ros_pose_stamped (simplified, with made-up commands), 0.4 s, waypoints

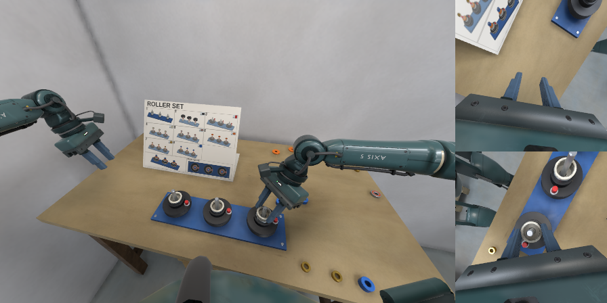R 332 -157 90, -14 40 -90, 95 32 0, 40. L 563 336 146, -3 -28 -96, -100 9 0, 38. Base. Camera 114 -14 490, 78 -12 -61, -16 -99 0
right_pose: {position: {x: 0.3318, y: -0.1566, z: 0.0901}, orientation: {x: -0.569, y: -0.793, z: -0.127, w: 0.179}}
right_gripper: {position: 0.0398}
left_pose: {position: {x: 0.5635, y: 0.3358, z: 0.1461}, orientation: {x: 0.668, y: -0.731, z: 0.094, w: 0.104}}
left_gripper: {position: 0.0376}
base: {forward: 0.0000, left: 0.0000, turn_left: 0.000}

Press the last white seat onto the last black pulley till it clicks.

right_pose: {position: {x: 0.3320, y: -0.1568, z: 0.0862}, orientation: {x: -0.645, y: -0.731, z: -0.142, w: 0.169}}
right_gripper: {position: 0.0299}
left_pose: {position: {x: 0.5635, y: 0.3357, z: 0.1461}, orientation: {x: 0.672, y: -0.728, z: 0.096, w: 0.102}}
base: {forward: 0.0000, left: -0.0001, turn_left: 0.000}
